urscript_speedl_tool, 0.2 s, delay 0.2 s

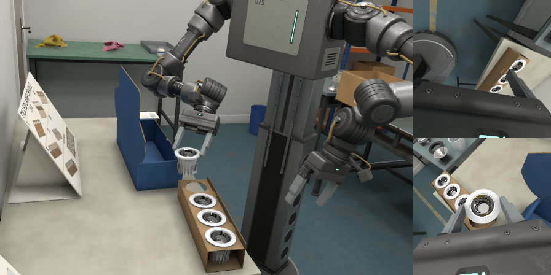R 2 460 1018, -25 65 -72, -94 2 34, 72. L 300 474 824, -32 95 -4, -82 -29 -50, 110. Base. Camera 633, 4 38 92, 99 -11 0

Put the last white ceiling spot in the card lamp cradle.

speedl(in_tool([-0.016, -0.041, 0.031, -0.02, -0.30, -0.02]), a=5) # right
rq_move(102) # right
speedl(in_tool([0.000, 0.000, 0.000, 0.00, 0.00, 0.00]), a=5) # left
rq_move(0) # left
set_base([0.000, 0.000, 0.00])
